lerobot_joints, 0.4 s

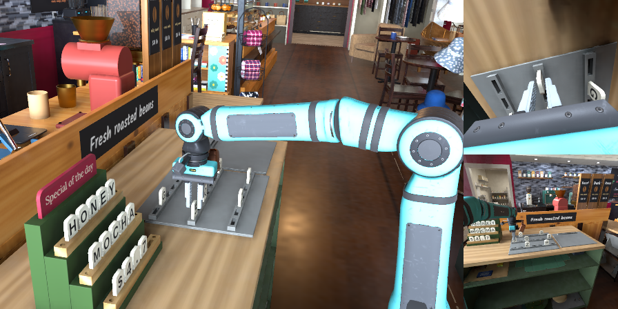R joints -7 0 101 0 78 73, 655 74 61, 0 0 -100, 91 41 0, 20. Base. Camera -20 912 624, 52 -77 -36, -82 -57 5
{"j1.pos": -7.1, "j2.pos": 0.4, "j3.pos": 101.3, "j4.pos": 0.0, "j5.pos": 78.1, "j6.pos": 73.1, "grip.pos": 18, "forward.pos": 0.0, "left.pos": 0.0, "turn_left.pos": 0.0}

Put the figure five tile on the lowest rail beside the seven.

{"j1.pos": -7.1, "j2.pos": 0.5, "j3.pos": 101.4, "j4.pos": 0.0, "j5.pos": 78.0, "j6.pos": 73.1, "grip.pos": 0, "forward.pos": 0.0, "left.pos": 0.0, "turn_left.pos": 0.0}
